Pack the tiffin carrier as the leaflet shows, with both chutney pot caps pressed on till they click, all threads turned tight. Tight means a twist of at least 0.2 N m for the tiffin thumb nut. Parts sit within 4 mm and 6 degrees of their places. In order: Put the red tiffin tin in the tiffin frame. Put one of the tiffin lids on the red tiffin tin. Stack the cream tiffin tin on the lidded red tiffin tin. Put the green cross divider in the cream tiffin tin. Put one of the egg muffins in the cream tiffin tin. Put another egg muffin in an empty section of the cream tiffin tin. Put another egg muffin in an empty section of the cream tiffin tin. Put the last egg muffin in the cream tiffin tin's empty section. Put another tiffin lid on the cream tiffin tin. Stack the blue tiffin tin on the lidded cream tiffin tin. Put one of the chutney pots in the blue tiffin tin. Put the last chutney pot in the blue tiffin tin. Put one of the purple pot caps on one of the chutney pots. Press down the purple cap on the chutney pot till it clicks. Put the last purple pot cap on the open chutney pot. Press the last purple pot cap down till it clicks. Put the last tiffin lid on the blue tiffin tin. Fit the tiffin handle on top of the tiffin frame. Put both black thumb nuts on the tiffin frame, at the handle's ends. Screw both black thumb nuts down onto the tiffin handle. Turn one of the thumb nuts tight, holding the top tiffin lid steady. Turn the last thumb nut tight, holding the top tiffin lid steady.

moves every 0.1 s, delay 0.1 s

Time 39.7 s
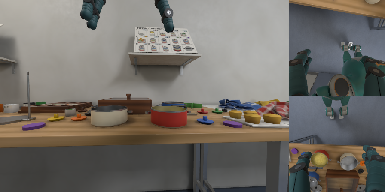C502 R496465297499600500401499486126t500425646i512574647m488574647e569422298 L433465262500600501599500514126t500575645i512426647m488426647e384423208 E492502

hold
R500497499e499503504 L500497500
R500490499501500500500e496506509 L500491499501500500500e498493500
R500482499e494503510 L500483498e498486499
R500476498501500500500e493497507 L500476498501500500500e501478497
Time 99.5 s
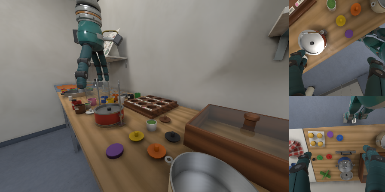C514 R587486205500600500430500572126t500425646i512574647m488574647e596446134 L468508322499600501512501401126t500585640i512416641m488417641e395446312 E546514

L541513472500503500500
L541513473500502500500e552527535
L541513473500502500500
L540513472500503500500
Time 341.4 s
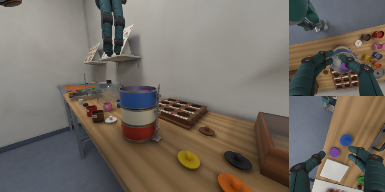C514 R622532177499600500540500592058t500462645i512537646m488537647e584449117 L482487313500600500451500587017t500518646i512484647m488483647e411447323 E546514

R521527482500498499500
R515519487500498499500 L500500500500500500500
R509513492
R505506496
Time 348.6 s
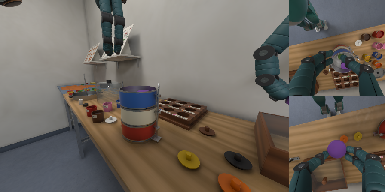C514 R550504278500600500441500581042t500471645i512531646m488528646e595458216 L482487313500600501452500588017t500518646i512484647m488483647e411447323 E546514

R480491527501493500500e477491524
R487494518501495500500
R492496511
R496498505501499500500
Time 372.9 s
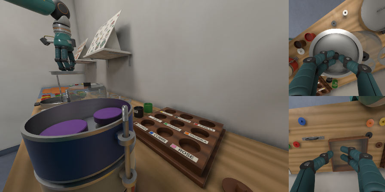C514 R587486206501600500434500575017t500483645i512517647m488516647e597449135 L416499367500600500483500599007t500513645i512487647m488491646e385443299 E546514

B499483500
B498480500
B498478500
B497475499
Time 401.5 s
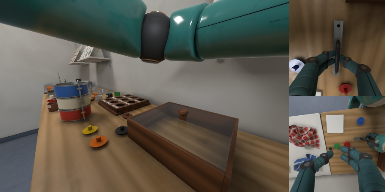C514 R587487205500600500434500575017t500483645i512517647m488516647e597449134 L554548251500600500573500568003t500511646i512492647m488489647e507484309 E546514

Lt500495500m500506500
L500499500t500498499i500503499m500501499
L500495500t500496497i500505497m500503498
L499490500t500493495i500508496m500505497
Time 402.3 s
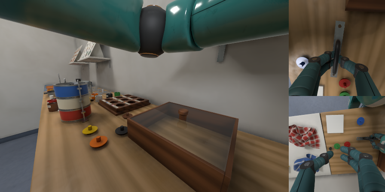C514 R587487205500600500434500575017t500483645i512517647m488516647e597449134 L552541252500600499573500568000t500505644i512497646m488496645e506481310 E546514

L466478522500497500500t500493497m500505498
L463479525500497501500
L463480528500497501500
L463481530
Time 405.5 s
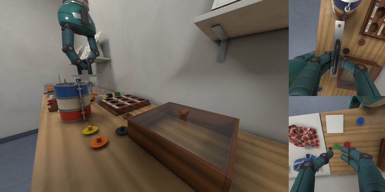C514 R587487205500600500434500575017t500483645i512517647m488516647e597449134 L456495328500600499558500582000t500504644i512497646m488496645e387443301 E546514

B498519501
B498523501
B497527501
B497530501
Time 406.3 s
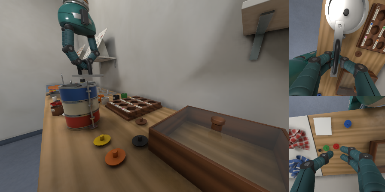C514 R587487206500600500434500575017t500483645i512517647m488516647e598449133 L456496328500600499558500582000t500504644i512497646m488496645e389443300 E546514

B496537501
B496537501
B497535502
B497533502
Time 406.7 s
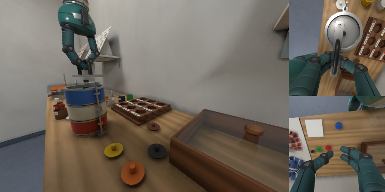C514 R587486206500600500434500575017t500483645i512517647m488516647e598449133 L456496328500600499558500582000t500504644i512497646m488496645e389443300 E546514

B497531501
B497528501
B497524501
B498521501
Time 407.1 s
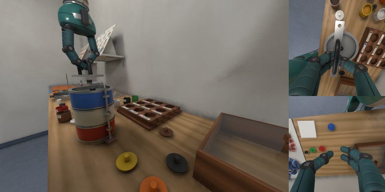C514 R587486206501600500434500575017t500483645i512517647m488516647e598449133 L456496328500600499558500582000t500504644i512497646m488496645e389443300 E546514

B498517500
B499512500
B499507500
hold
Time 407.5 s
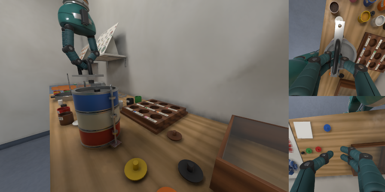C514 R587486206501600500434500575017t500483645i512517647m488516647e597449134 L456496328500600499558500582000t500504644i512497646m488496645e388443301 E546514

hold
hold
hold
hold
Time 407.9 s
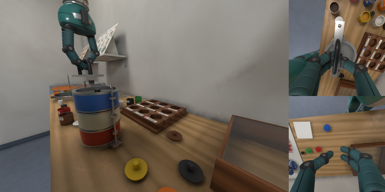C514 R587487206500600500434500575017t500483645i512517647m488516647e597449135 L456495328500600499558500582000t500504644i512497646m488496645e387443301 E546514

hold
hold
hold
L505500499500499500500
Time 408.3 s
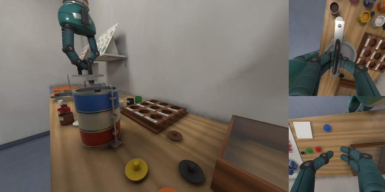C514 R587486205500600500434500575017t500483645i512517647m488516647e597449134 L456496328500600499558500582000t500504644i512497646m488496645e387443301 E546514

L511501499500498501500
L516501498501497501500
L519502498501496501500
L514505498501497501500
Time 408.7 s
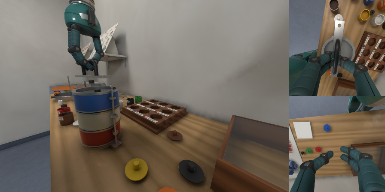C514 R587486205500600500434500575017t500483645i512517647m488516647e597449134 L462496328499600500555500584000t500504644i512497646m488496645e390444305 E546514

L508508499
L503509499500499500500
L501508499
L500507500
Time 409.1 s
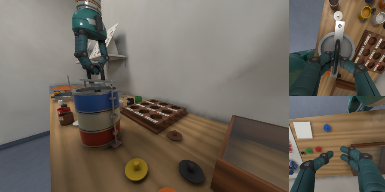C514 R587486206500600500434500575017t500483645i512517647m488516647e597449134 L465500327498600500553501585000t500504644i512497646m488496645e393446310 E546514

L500507500
L499509500
L500511500
L500509500
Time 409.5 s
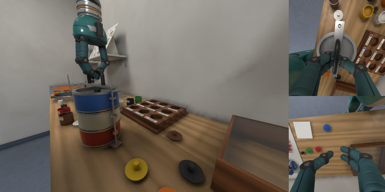C514 R587486206500600500434500575017t500483645i512517647m488516647e597449134 L465503327498600500553501585000t500504644i512497646m488496645e393446310 E546514

L500506500
L500503500
hold
Lt500493497m500505498
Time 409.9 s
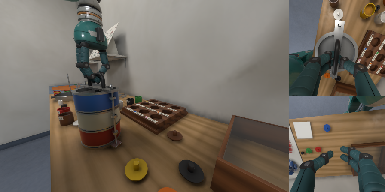C514 R587486205500600500434500575017t500483645i512517647m488516647e597449134 L465506327498600500553501585000t500504644i512498646m488496645e393446310 E546514

L500500500
hold
Li500507497
L500501500
L500504500
L500507500t500498499i500502499m500501500
L500508500t500501500i500501500m500499501
L500506500t500499500
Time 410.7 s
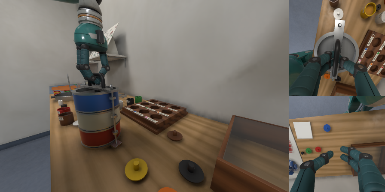C514 R587487206500600500434500575017t500483645i512517647m488516647e597449134 L465507327498600500553501585000t500504644i512497646m488496645e393446310 E546514

L500503500t500499500
Lt500497499i500503499m500501499
L500500500t500493497i500506497m500505498
L500497500t500491496i500508496m500506497
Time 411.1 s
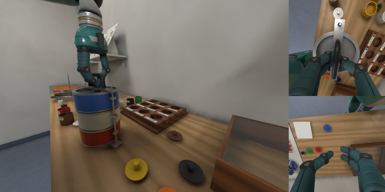C514 R587487206500600500434500575017t500483645i512517647m488516647e597449134 L465509327499600500553500585000t500505645i512497646m488496646e393446310 E546514

hold
Li500507497
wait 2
Lt500495497i500505497m500504498
Lt500504499i500496499m500496500
Lt500513501i500487500m500488501
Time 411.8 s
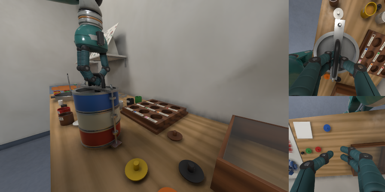C514 R587486206500600500434500575017t500483645i512517647m488516647e597449134 L465508327499600500553501585000t500504644i512497646m488496645e393446310 E546514

Lt500516502i500484501m500485502
hold
hold
Lt500502500m500498500
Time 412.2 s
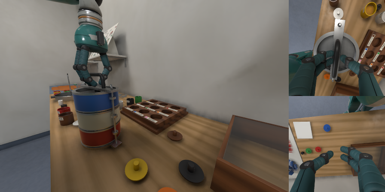C514 R587486205500600500434500575017t500483645i512517647m488516647e597449134 L465508327499600500553501585018t500518645i512483646m488483647e393446310 E546514

hold
L500498500
L500494500
L500488500
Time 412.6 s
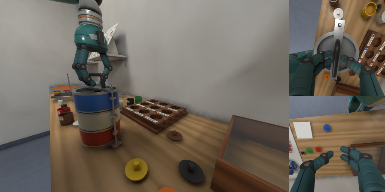C514 R587486205500600500434500575017t500483645i512517647m488516647e597449134 L465507327498600500553501585022t500520646i512481647m488481647e393446310 E546514

L500483500
L500479500
L500476500
L500478500499500499500
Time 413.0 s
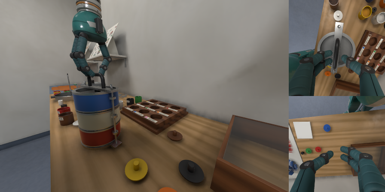C514 R587486205500600500434500575017t500483645i512517647m488516647e597449134 L465499327499600500553500585022t500520646i512481647m488481647e393446310 E546514

L500484500
L499491500500500499500
hold
hold
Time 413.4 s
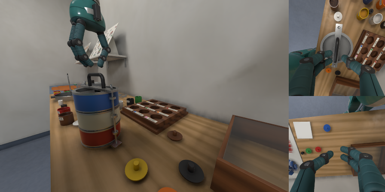C514 R587486206500600500434500575017t500483645i512517647m488516647e597449134 L465493327500600500553500585022t500520646i512481647m488481647e393445309 E546514

hold
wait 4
L499499504500498500500t500506500i500494500m500493500
L498499508499495501500
L497499514498492501500m500495500
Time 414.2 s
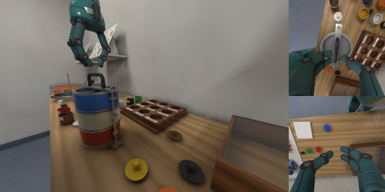C514 R587486206500600500434500575017t500483645i512517647m488516647e597449134 L465493328500600500552500586025t500521646i512480647m488480647e393445309 E546514

L495498520498488501500
L493499526499485502500
L493502529499483503500
L493506530499482503500
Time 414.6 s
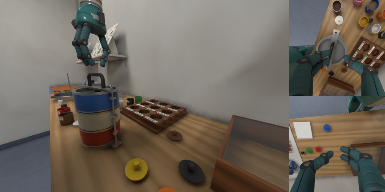C514 R587486206500600500434500575017t500483645i512517647m488516647e597449134 L462492336499600497536503593034t500526646i512475647m488475647e395446311 E546514

L492510531499482503500
L492515531499482503500
L492520531500482503500
L493523531501482502500
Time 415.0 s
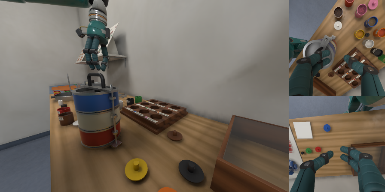C514 R587486205500600500434500575017t500483645i512517647m488516647e597449134 L459497350495600494509507599034t500526646i512475647m488475647e398449316 E546514

L493526530501482503500
L492529530501481503500
L492532530500481503500
L493533530501482503500
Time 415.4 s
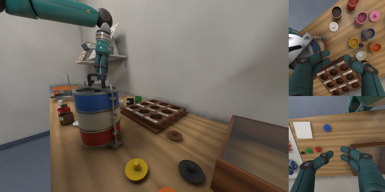C514 R587486205500600500434500575017t500483645i512517647m488516647e597449134 L456508363494599492481507598034t500526646i512475647m488475647e402454321 E546514

L493534530501482503500e514514512
L492535530501482503500e516514512
L493535529501482503500
L493535529502483503500
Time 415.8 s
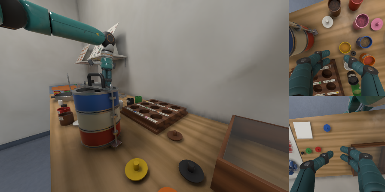C514 R587487205500600500434500575017t500483645i512517647m488516647e597449134 L452523377492599490454506589034t500526646i512475647m488475647e409461326 E546514

L493536528501483504500
L494530525501485503500
L495525520501488503500
L496517514502491502500
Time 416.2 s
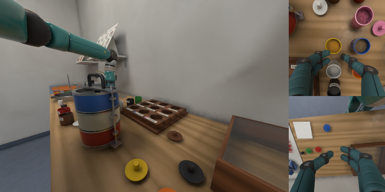C514 R587487206500600500434500575017t500483645i512517647m488516647e597449134 L450538389490599488433503574034t500526646i512475647m488475647e419471332 E546514

L498511509501494501500
L499505504
hold
hold
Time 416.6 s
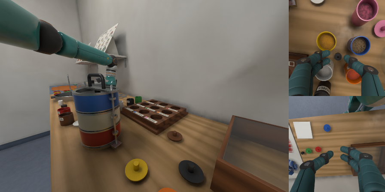C514 R587487205501600500434500575017t500483645i512517647m488516647e597449134 L448543394490599488426501567034t500526646i512475646m488475647e424475334 E546514

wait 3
Li500499501
hold
hold
L500501501501502500500
L500500501500505499500
L500499501500508499500
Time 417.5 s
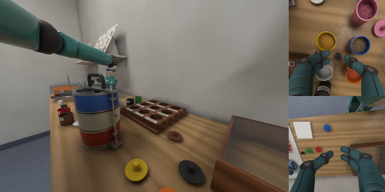C514 R587487206500600500434500575017t500483645i512517647m488516647e597449134 L448543394489599488427500568034t500526646i512475647m488475647e424475334 E546514

L500498500499511498500
L500497500499515497500
L500496500499517497500
L500496500499517497500
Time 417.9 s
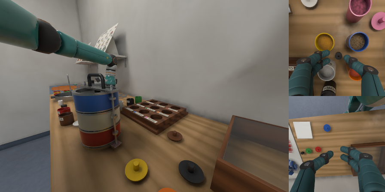C514 R587487206500600500434500575017t500483645i512517647m488516647e597449134 L448542394490599489440503580034t500526646i512474647m488475647e423475333 E546514

L500496500499518497500
L500497501499518497500
L500497501499518498500
L500497500499517498500
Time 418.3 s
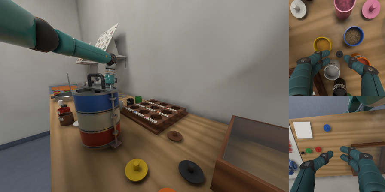C514 R587487205500600500434500575017t500483645i512517647m488516647e597449134 L448541394492599490463506593034t500526646i512474647m488475647e422474333 E546514

L500497500499517497500
L500497500499518497500
L500498500499518498500
L499498500499518498500
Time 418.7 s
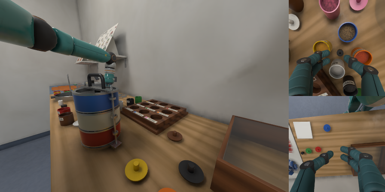C514 R587487205500600500434500575017t500483645i512517647m488516647e597449134 L449539394493599491490508599034t500526646i512474647m488475647e421473333 E546514

L499498500499518497500
L499498500499517497500
L500498500499517498500
L500499500499518498500
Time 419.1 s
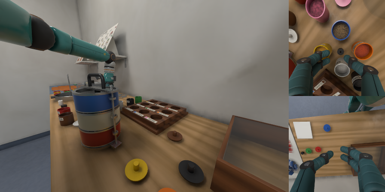C514 R587487205500600500434500575017t500483645i512517647m488516647e597449134 L448538394494599492517509598034t500526646i512474647m488475647e419473332 E546514

L500499500499518498500
L499499500500518498500
L499499500500518498500
L499499500500517498500
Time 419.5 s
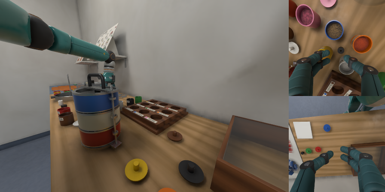C514 R587487206500600500434500575017t500483645i512517647m488516647e597449134 L448538394494600493544509590034t500526646i512474647m488475647e418472332 E546514

L499499500499517498500
L499500500499518498500
L500501500500518498500
L500500500500518498500
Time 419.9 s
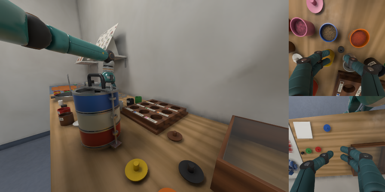C514 R587487206500600500434500575017t500483645i512517647m488516647e597449134 L448538394495600494566508574034t500526646i512474647m488475647e417472331 E546514

L499500500499518498500
L499501500500517498500
L500501500500517498500
L500500500500518498500
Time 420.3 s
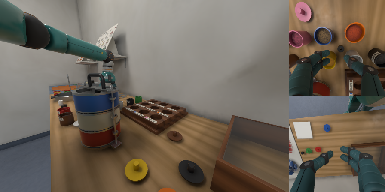C514 R587487206500600500434500575017t500483645i512517647m488516647e597449134 L448538394496600495584506554034t500526646i512474647m488475647e416472331 E546514

L500501500500518498500
L500502500500518499500
L500502500500518499500
L500502501500518499500
